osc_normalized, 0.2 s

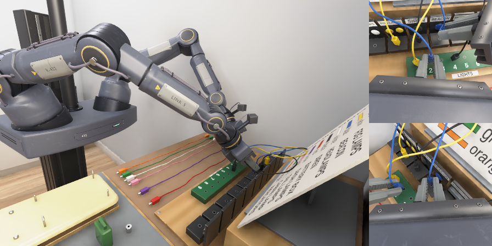R 717 142 68, 54 45 -71, 64 -77 0, 11. L 666 202 67, 63 -31 -71, -44 -90 0, 11. Base. Camera 760 -419 382, -45 83 -34, 86 50 7

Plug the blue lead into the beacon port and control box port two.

[-0.002, -0.001, -0.011, 0.000, 0.000, 0.000, 1.00, -0.001, 0.003, -0.004, 0.000, 0.000, 0.000, 1.00, 0.000, 0.000, 0.000]
